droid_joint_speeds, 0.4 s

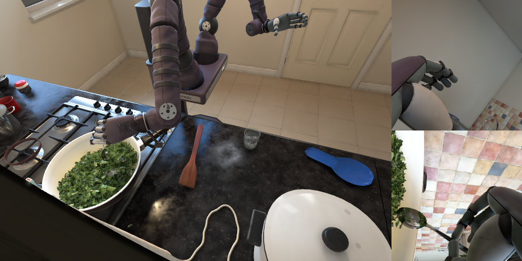R joints 32 11 -37 102 81 -79 -108, 11 -739 1105, -94 -6 -33, -8 -91 40, 0, tips 17 31 122, 17 47 123, 7 37 66, -9 36 57, -23 35 52. L joints 6 14 -9 141 135 82 -105, 509 67 1180, 46 -88 9, -79 -46 -41, 114, tips 15 24 137, 21 -109 141, 4 -109 141, -13 -110 136, -28 -111 118. Torso joints 526. Camera 508 -1010 1587, -30 60 -74, 92 38 -7

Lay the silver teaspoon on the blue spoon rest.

[0.01, 0.11, 0.04, -0.11, -0.04, -0.14, -0.25, 1.00, 0.000, 0.000, 0.000, 0.000, 0.000, 0.000, 0.000, 0.000, 0.000, 0.000, 0.000, 0.000, 0.000, 0.000, 0.000, 0.00, 0.00, 0.00, 0.00, 0.00, 0.00, 0.00, 0.00, 0.000, 0.000, 0.000, 0.000, 0.000, 0.000, 0.000, 0.000, 0.000, 0.000, 0.000, 0.000, 0.000, 0.000, 0.000, -0.001]
